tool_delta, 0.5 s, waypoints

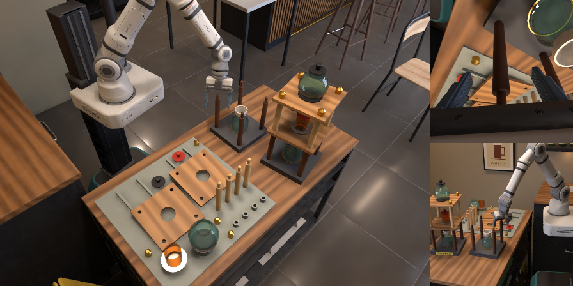R 26 913 1076, -6 91 -40, 99 0 -13, 87. Camera 1082, 1 73 68, 100 -2 0

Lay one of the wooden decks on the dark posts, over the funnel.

R500500491500500500501
